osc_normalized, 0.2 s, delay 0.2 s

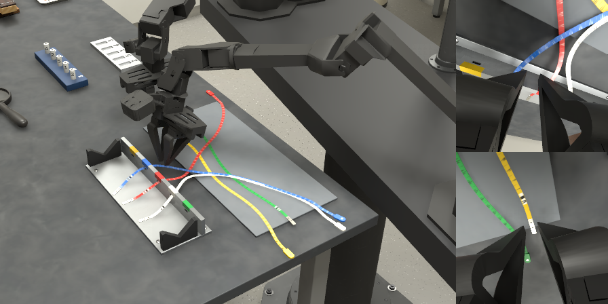R 469 -93 34, -1 0 -100, 99 15 -1, 16. L 521 91 51, 27 9 -96, -33 94 0, 16. Camera 842 1137 859, -32 -74 -59, -92 39 1

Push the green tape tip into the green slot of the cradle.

[0.000, 0.000, 0.000, 0.000, 0.000, 0.000, 0.50, -0.194, 0.267, 0.034, -0.073, 0.064, 0.476, 0.52]
